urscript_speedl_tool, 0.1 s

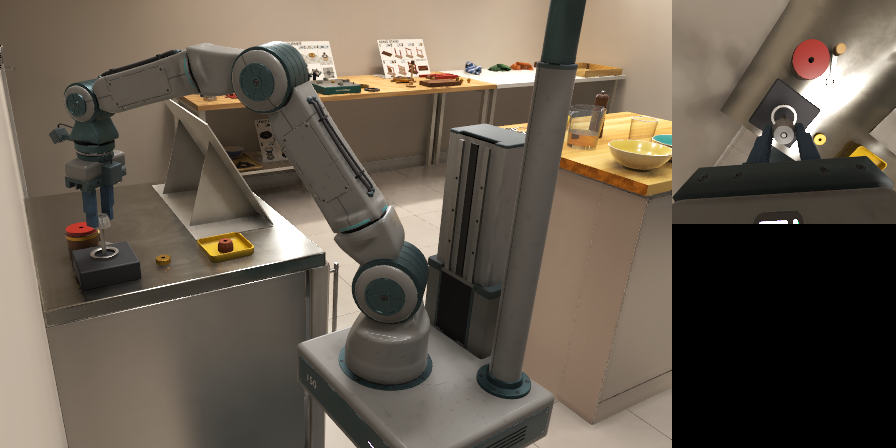R -440 427 1034, -7 100 3, 32 0 95, 32. Base. Camera 552, 1 38 92, 100 -3 0

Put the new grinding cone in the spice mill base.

speedl(in_tool([-0.013, 0.000, 0.164, 0.00, 0.00, 0.00]), a=5)
rq_move(254)
set_base([0.000, 0.000, 0.00])
